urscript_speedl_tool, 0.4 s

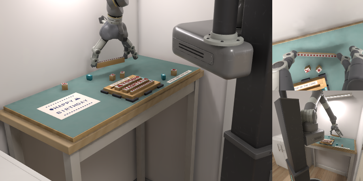R -114 442 1399, -14 96 26, 83 -3 56, 132, tips 0 -80 176, 30 107 170, 0 75 178, -30 106 170. Base. Camera 1387, -1 39 92, 100 1 0

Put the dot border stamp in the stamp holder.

speedl(in_tool([-0.219, -0.063, -0.076, 0.11, -0.11, -0.42]), a=5)
rq_move(59)
set_thumb([0.000, 0.000, 0.000])
set_index([0.000, -0.012, 0.006])
set_middle([0.000, 0.000, 0.000])
set_ring([0.000, -0.011, 0.006])
set_base([0.000, 0.000, 0.000])
